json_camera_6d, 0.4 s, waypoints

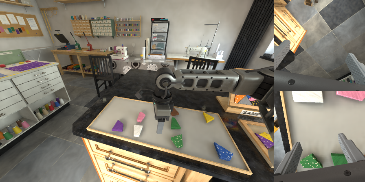R 92 138 441, 1 86 51, 5 -51 86, 71. L -312 -3 -36, 0 86 51, -92 20 -34, 110. Base. Head -23 31. Camera 412, 0 -86 -51
{"right": {"position": [0.092, 0.138, 0.441], "rotation": [-0.999, -0.020, 0.047, 0.051, -0.510, 0.859], "gripper": 0.071}, "left": {"position": [-0.312, -0.003, -0.036], "rotation": [0.393, 0.470, -0.790, -0.919, 0.200, -0.338], "gripper": 0.110}, "base": [0.000, 0.000, 0.000], "head": [-0.403, 0.535]}

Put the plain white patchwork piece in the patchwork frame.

{"right": {"position": [0.015, 0.153, 0.449], "rotation": [-0.995, -0.049, 0.086, 0.099, -0.513, 0.853], "gripper": 0.071}, "left": {"position": [-0.312, -0.003, -0.036], "rotation": [0.393, 0.470, -0.790, -0.919, 0.201, -0.338], "gripper": 0.110}, "base": [0.000, 0.000, 0.000], "head": [-0.403, 0.535]}
